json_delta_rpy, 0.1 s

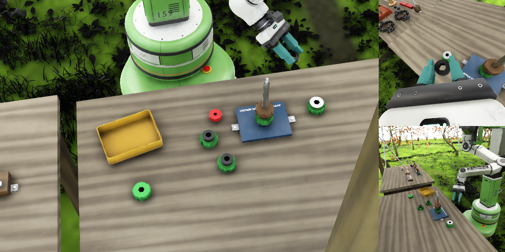R 671 319 176, 60 56 -57, 68 -73 0, 37. Base. Camera 1765 -122 1522, -56 5 -83, 18 98 -6

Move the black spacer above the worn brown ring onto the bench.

{"arm": {"position": {"x": -3.8, "y": 3.6, "z": -21.0}, "rotation": {"roll": 0.0, "pitch": 0.0, "yaw": 0.2}, "grip": 0.33}}
